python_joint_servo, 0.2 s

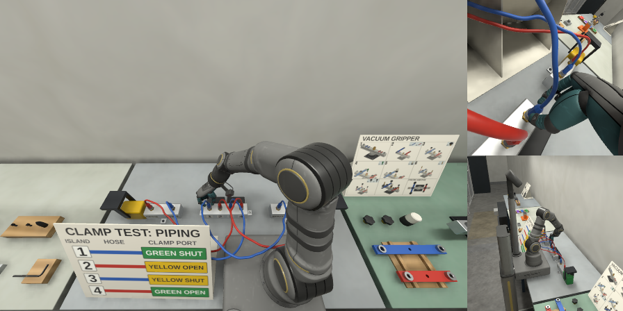R joints -13 16 20 122 42 44 -94, 291 260 97, -16 -10 -98, -13 99 -7, 10, tips 16 24 104, 16 54 105, 6 38 53. Torso joints 580. Base. Camera 18 159 700, 66 0 -75, -1 -100 0
arm.servo_j([-0.224, 0.284, 0.341, 2.136, 0.738, 0.775, -1.641])
arm.gripper.move(0.010)
arm.move_thumb(0.016, 0.024, 0.104)
arm.move_index(0.016, 0.054, 0.105)
arm.move_middle(0.006, 0.038, 0.053)
torso.move(0.580)
base.move(0.000, 0.000, 0.000)

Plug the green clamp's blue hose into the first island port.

arm.servo_j([-0.225, 0.283, 0.339, 2.123, 0.729, 0.788, -1.628])
arm.gripper.move(0.011)
arm.move_thumb(0.014, 0.023, 0.104)
arm.move_index(0.014, 0.055, 0.105)
arm.move_middle(0.006, 0.037, 0.058)
